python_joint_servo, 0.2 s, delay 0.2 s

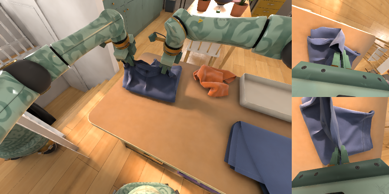R joints 109 22 -101 82 -117 87 -35, 615 -86 107, 21 7 -97, 92 -34 18, 6. L joints 90 16 -68 66 98 -98 -35, 673 69 108, 27 -21 -94, 89 -32 33, 5. Torso joints 236. Base. Head 0 53. Camera 186 0 462, 61 0 -80, 0 -100 0
right.servo_j([1.904, 0.381, -1.757, 1.425, -2.037, 1.512, -0.610])
right.gripper.move(0.006)
left.servo_j([1.568, 0.275, -1.193, 1.159, 1.715, -1.704, -0.611])
left.gripper.move(0.005)
torso.move(0.236)
base.move(0.000, 0.000, 0.000)
head.move(0.001, 0.919)

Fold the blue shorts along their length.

right.servo_j([1.896, 0.380, -1.759, 1.414, -2.043, 1.499, -0.611])
right.gripper.move(0.005)
left.servo_j([1.560, 0.270, -1.191, 1.153, 1.687, -1.677, -0.626])
left.gripper.move(0.004)
head.move(0.001, 0.918)
